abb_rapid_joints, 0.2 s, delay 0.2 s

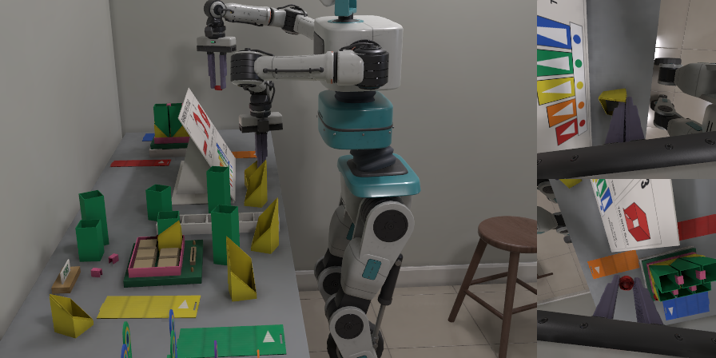R joints 109 72 -97 95 -83 100 -43, 440 -430 262, 0 0 -100, 92 -40 0, 27. L joints 90 -10 -109 93 -91 71 23, 308 -112 64, 0 0 -100, -98 -18 0, 0. Torso joints 385. Base. Camera 395 1840 719, -5 -94 -34, -100 6 -2
T_ROB_R: MoveAbsJ [108.5,71.6,-96.7,94.8,-83.2,100.3,-42.8], vmax, fine, tool0;
T_ROB_R: g_MoveTo 26.9;
T_ROB_L: MoveAbsJ [89.8,-10.1,-109.4,92.6,-91.1,70.8,23.1], vmax, fine, tool0;
T_ROB_L: g_MoveTo 0.5;
Set_torso [385.3];
Set_base [0.0,0.0,0.0];

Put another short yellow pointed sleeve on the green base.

T_ROB_R: MoveAbsJ [108.5,71.5,-96.7,94.8,-83.2,100.3,-42.7], vmax, fine, tool0;
T_ROB_R: g_MoveTo 20.2;
T_ROB_L: MoveAbsJ [90.8,-9.8,-108.4,93.2,-90.3,71.5,23.2], vmax, fine, tool0;
T_ROB_L: g_MoveTo 0.2;
Set_base [-0.1,0.0,0.0];
